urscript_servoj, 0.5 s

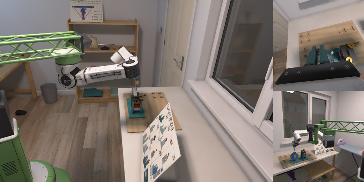R joints 40 100 -86 117 -123 100 101, 838 46 1043, 63 -32 -71, -46 -89 0, 14. Torso joints 378. Base. Camera 109 -1098 1659, 47 74 -47, 85 -52 3
servoj([0.6927, 1.7442, -1.5007, 2.0369, -2.1530, 1.7385, 1.7645])
rq_move(218)
set_torso([0.378])
set_base([0.000, 0.000, 0.0000])

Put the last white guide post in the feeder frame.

servoj([0.8483, 1.7548, -1.6017, 2.3062, -2.1941, 1.6879, 1.8971])
rq_move(234)
set_base([0.000, 0.000, -0.0003])
